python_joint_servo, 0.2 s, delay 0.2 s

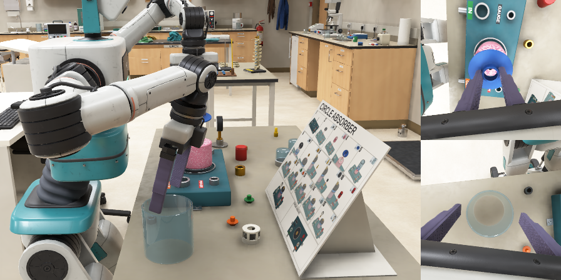R joints 121 89 -112 134 -68 102 -112, 232 -327 137, -26 9 -96, 35 94 0, 122. L joints 129 24 -105 115 124 -78 3, 333 52 220, 0 -2 -100, 99 17 0, 35. Torso joints 320. Base. Camera 214 -1178 506, 12 95 -29, 99 -13 -1
right.servo_j([2.118, 1.549, -1.955, 2.342, -1.192, 1.787, -1.950])
right.gripper.move(0.122)
left.servo_j([2.259, 0.421, -1.826, 2.007, 2.165, -1.353, 0.046])
left.gripper.move(0.035)
torso.move(0.320)
base.move(0.000, 0.000, 0.000)

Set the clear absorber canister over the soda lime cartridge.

right.servo_j([2.029, 1.561, -2.006, 2.353, -1.298, 1.698, -1.981])
left.servo_j([2.201, 0.412, -1.869, 2.051, 2.083, -1.286, 0.083])
left.gripper.move(0.025)
